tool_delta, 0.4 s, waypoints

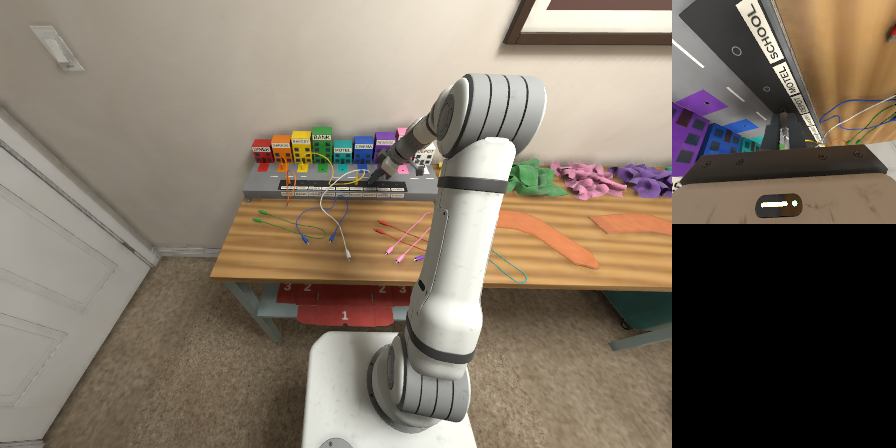R 131 506 650, -49 85 19, -35 1 -93, 11. Base. Camera 578, 0 76 65, 100 0 0

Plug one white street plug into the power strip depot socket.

R510500516500500501489 B500500500
